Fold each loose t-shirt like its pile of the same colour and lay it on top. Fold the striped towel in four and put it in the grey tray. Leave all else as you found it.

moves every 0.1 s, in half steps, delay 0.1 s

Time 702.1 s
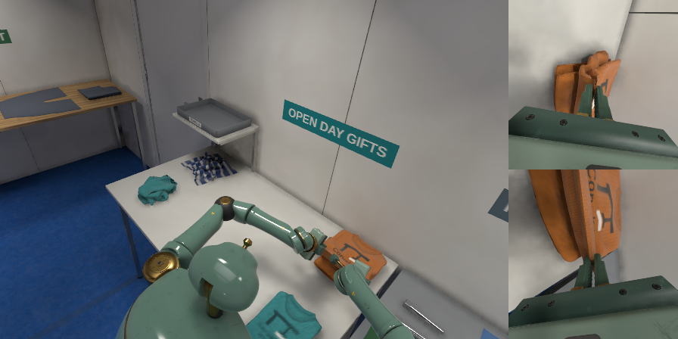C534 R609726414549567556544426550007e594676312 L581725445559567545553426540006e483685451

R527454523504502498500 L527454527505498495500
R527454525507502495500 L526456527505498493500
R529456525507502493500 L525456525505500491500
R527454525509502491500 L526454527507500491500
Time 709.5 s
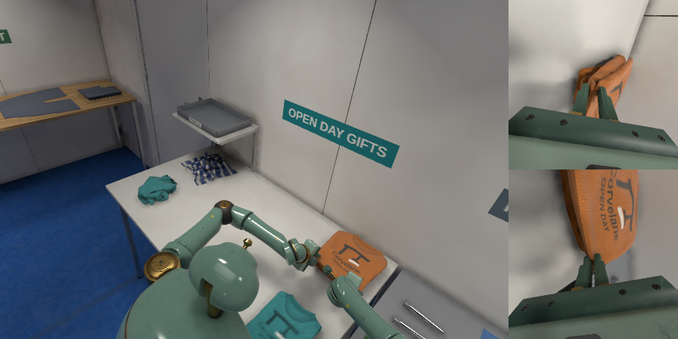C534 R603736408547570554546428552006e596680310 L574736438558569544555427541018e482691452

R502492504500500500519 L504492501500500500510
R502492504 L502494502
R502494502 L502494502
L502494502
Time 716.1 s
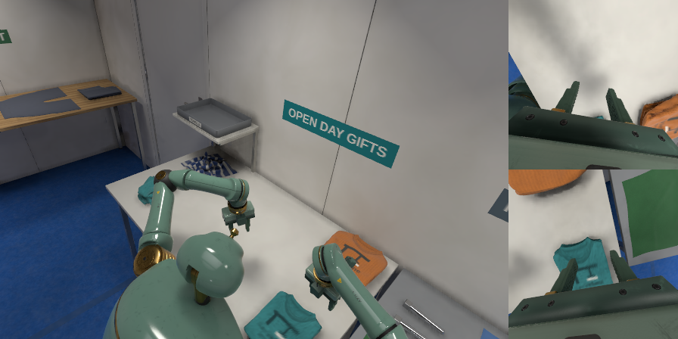C534 R561707378513599511565500424060e585668308 L496711447507600506594491534050e425669468

B495543500
B494547499
B494550499
B494552500
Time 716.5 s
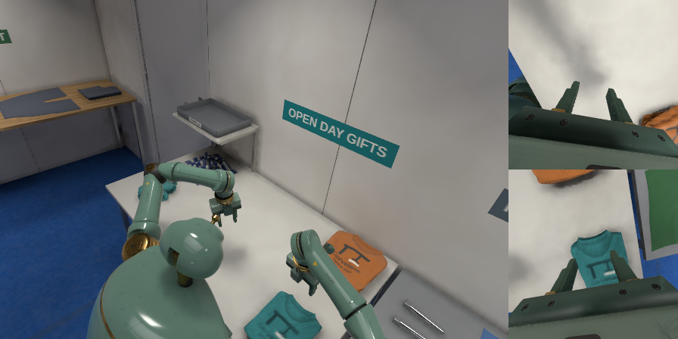C534 R548707390513599511565500424060e571668320 L483711459507600506594491534050e412669480

B493555500
B492558500
B492560500
B493561500
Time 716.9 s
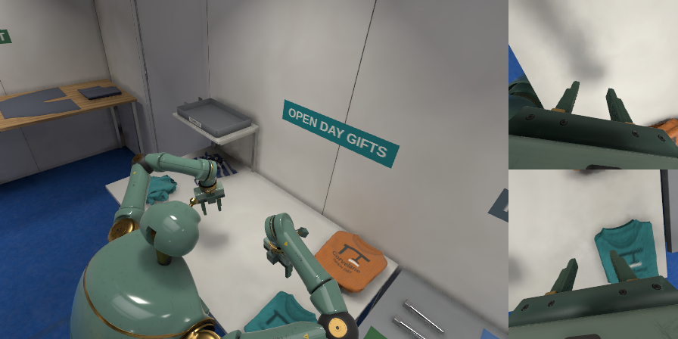C534 R530707406513599511565500424060e554668336 L465711475507600506594491534050e395669496

B493563500
B492564500
B491565500
B492565499
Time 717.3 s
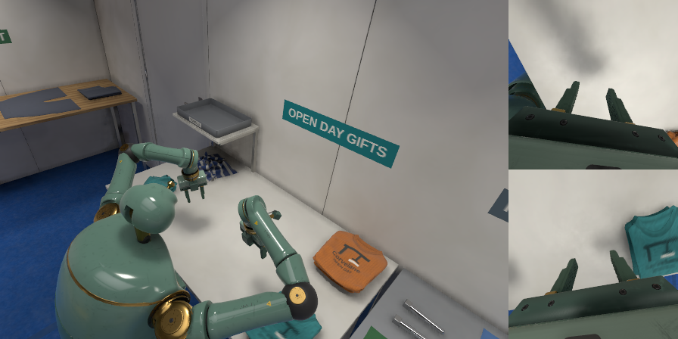C534 R511707425513599511565500424060e534668354 L445711493507600506594491534050e375669515

B492564499
B492564500
L498498498 B492564500
B492563500
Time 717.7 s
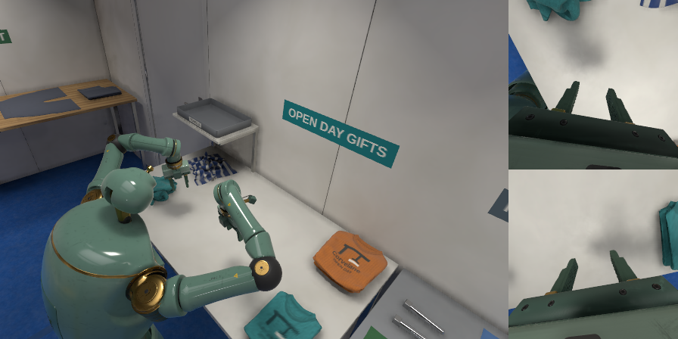C534 R490707443513599511565500424060e513668373 L425711512507600506594491534050e354669534

B492561500
B493558500
B493556500
B493554500
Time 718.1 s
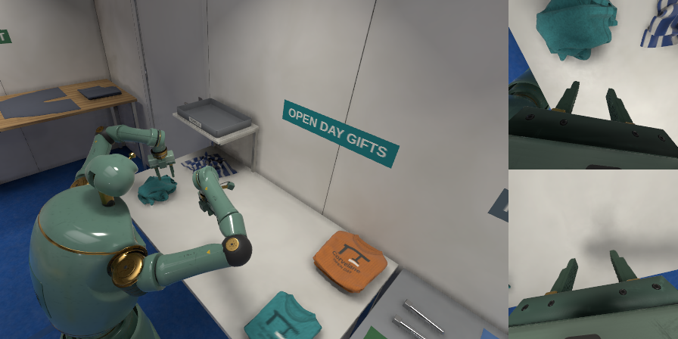C534 R470707461513599511565500424060e494668391 L405711530507600506594491534050e335669552

B494551500
B494547500
B494544499
B495540499
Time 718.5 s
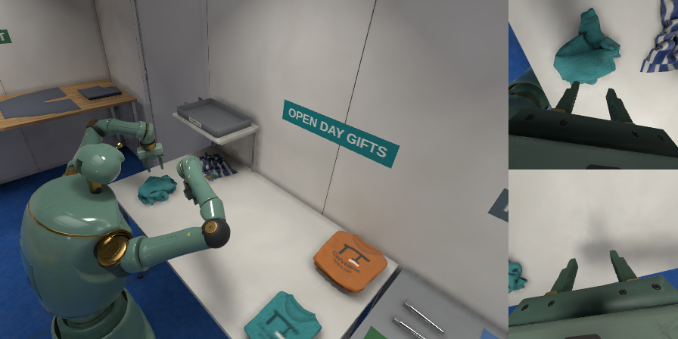C534 R454707476513599511565500424060e478668406 L389711545507600506594491534050e319669567

B496536500
B496532500
B496528500
B497523500
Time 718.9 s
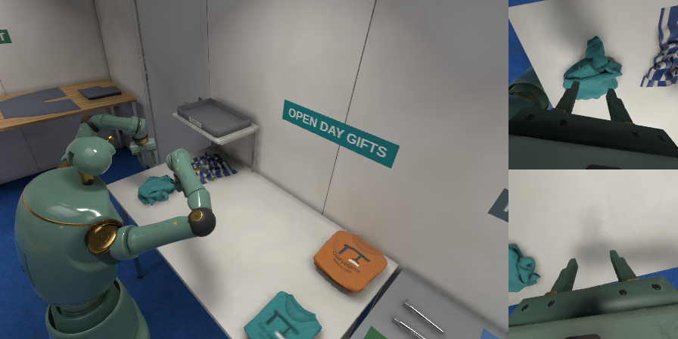C534 R442707487513599511564500423060e466668416 L377711556507600506594491534050e307669577

B498518500
B498513500
B499509500
hold
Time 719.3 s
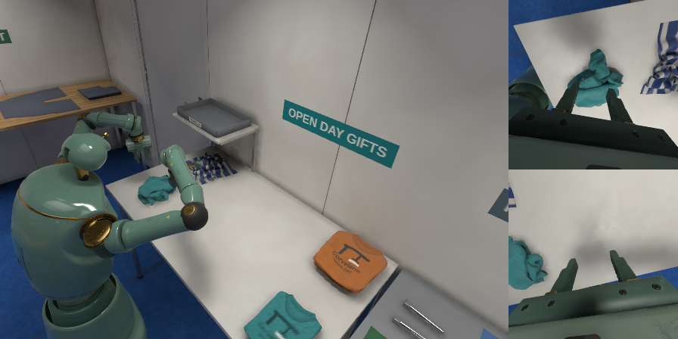C534 R436707493513599511564500423060e460668422 L371711561507600506594491534050e301669583

hold
hold
hold
hold
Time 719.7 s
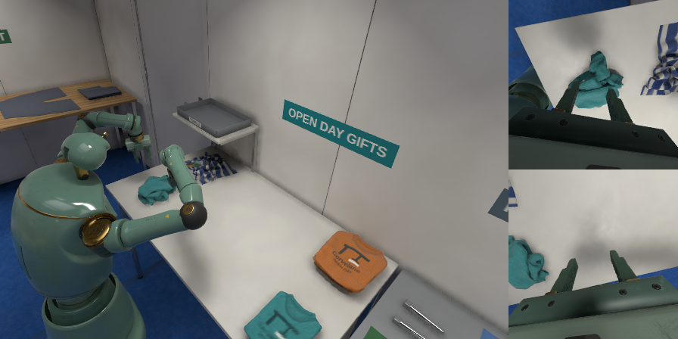C534 R436707493513599511564500423060e459668423 L371711562507600506594491534050e300669584

hold
hold
L495516493498494502500
L488532485495486505500
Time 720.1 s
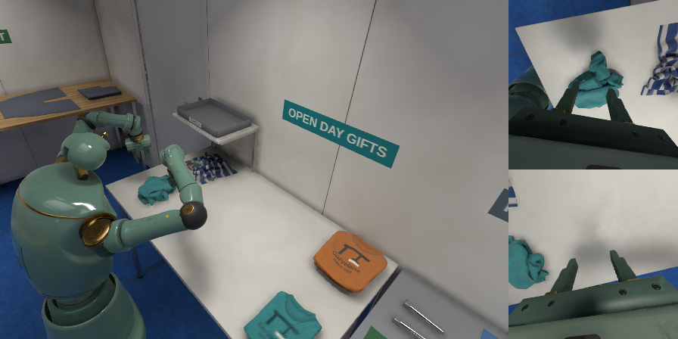C534 R436707493513599511564500423060e459668423 L371711562507600506594491534050e300669584

L486538482495484505500
L488538481495484505500
L488538481495484507500
L488536483495486505500
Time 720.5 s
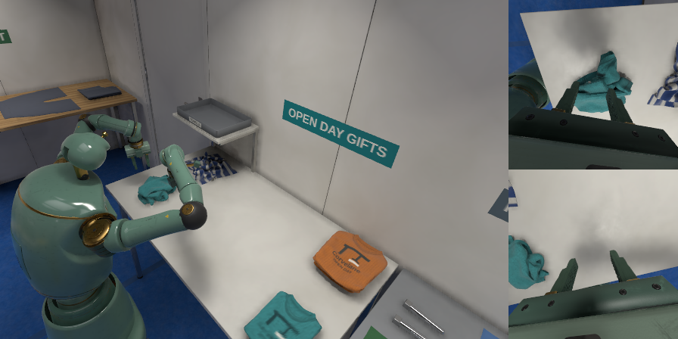C534 R436707493513599511564500423060e459668423 L368720558502600502589497546050e300671584

L493522489496492502500
hold
hold
L494500497496494499503
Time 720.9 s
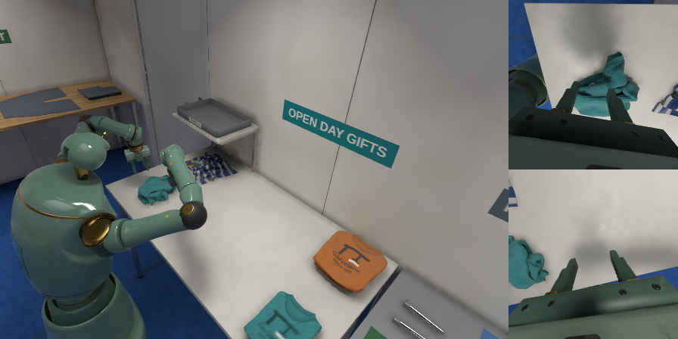C534 R436707493513599511564500423060e459668423 L367723556500600500587500550050e301673585

L487500496493488495500
L481502494491484489500
L481504494488480485493
L481510494486476486500
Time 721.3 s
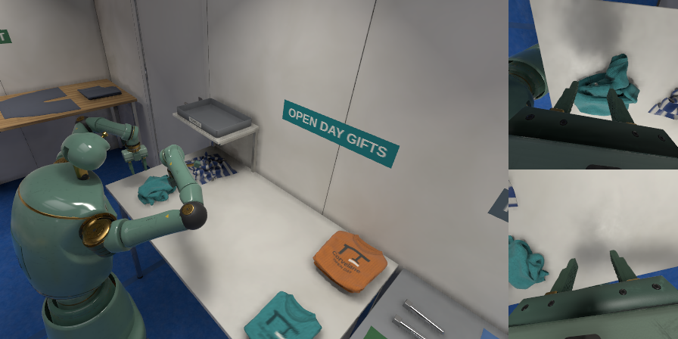C534 R436707493513599511564500424060e459668423 L364724555506600495581498558053e295675585

L483512494486474484492
L487514492484474484500
L489516491484474484500
L493518495484474484500
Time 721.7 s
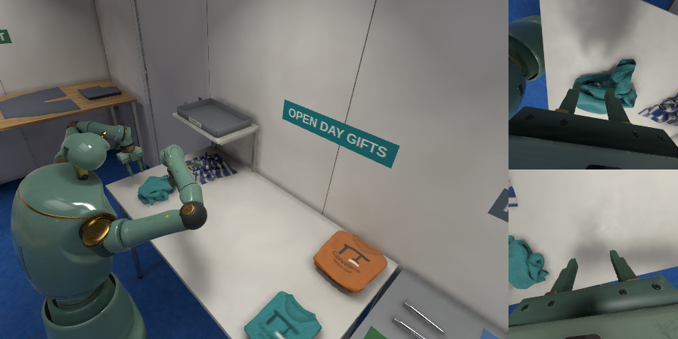C534 R436707493513599511564500423060e459668423 L361727554519597487568497573044e284681583

L495520495484474482497
L498522496486474482507
L501522496486474484500
L503524496486476486500
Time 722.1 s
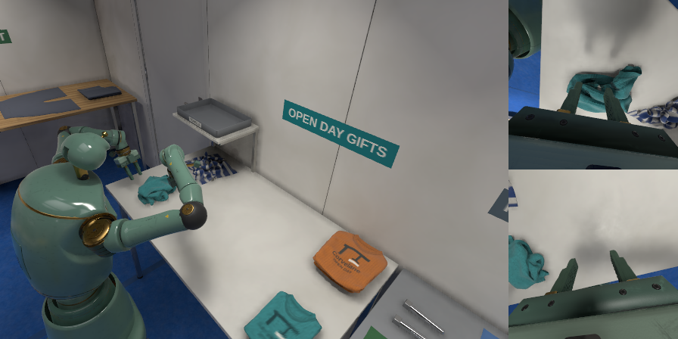C534 R436707493513599511564500424060e459668423 L361732553534592482552498585041e273687580

L506526497489482489500
L511532495495490493500
L521538489498496498503
L527540487500500500500
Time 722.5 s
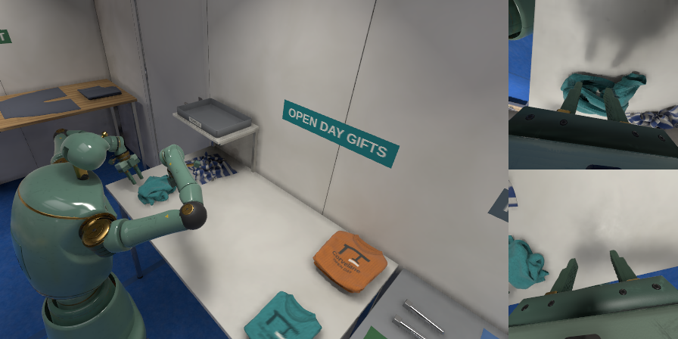C534 R436707493513599511564500423060e459668423 L363738552543588480542500591044e268690577

L527538487500500500496
L521528489
L515518492
L507508495
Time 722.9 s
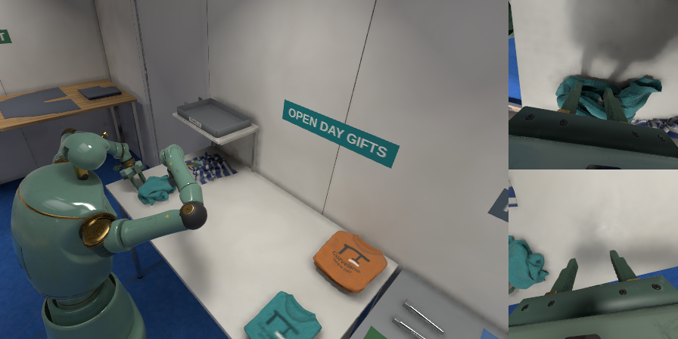C534 R436707493513599511564500423060e459668423 L368746549542588480542501591040e275691581

L502502500
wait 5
L500500498
L500502498
L500504498
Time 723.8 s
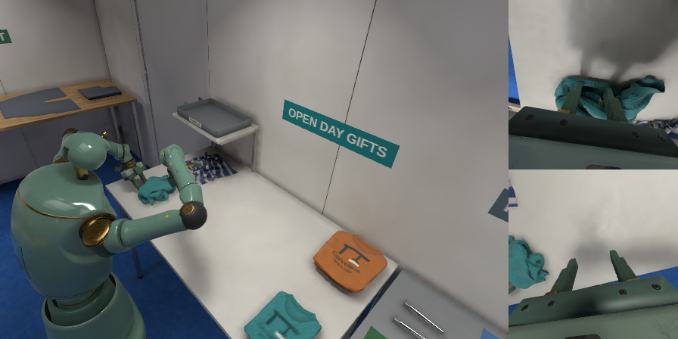C534 R436707493513599511564500423060e459668423 L369746549542588480542501591040e276691581

L500504500
L500504500
L498504500
hold
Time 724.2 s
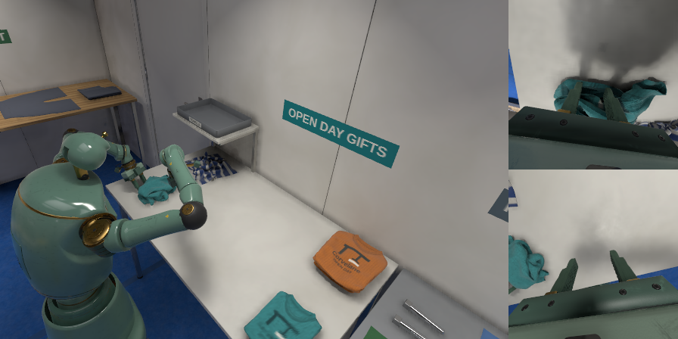C534 R436707493513599511564500423060e459668423 L369748549542588480542501591040e277692582

L500502498
L500504498
L500506500
L498504500
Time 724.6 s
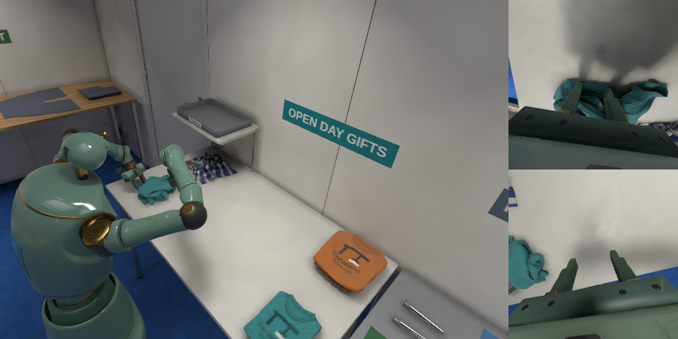C534 R436707493513599511564500423060e459668423 L369749549542588480542501591040e277692582

L500504500
L500504498500500500494
L500504498
L498504498
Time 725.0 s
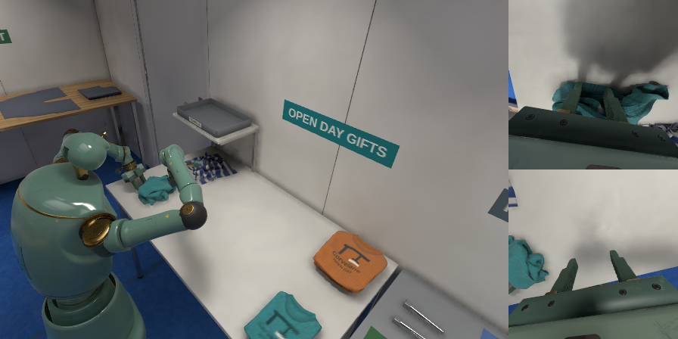C534 R436707493513599511564500423060e459668423 L369750549542588480542501591034e277692582

L498504500
L500504500500500500494
hold
hold
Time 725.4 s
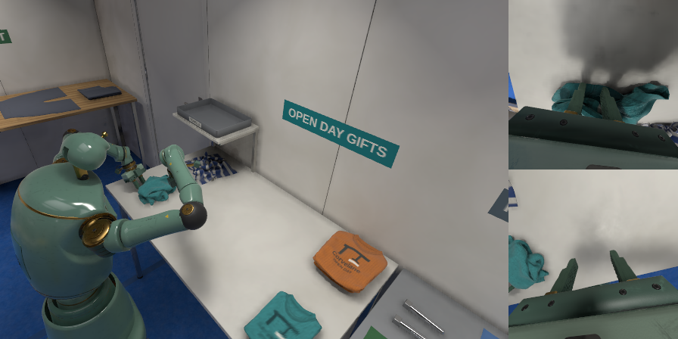C534 R436707493513599511564500423060e459668423 L369750549543588480542500591028e277692582

hold
L498504498500500500494
hold
hold
hold
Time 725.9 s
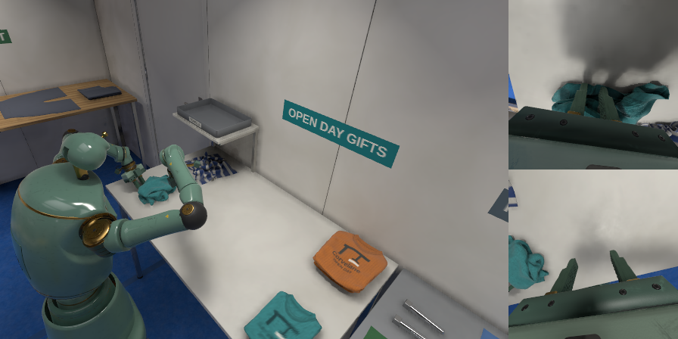C534 R436707493513599511564500423060e459668423 L369750549543588481542500591022e276693581

L500504498498500502494
hold
hold
hold
L500504498500500500494
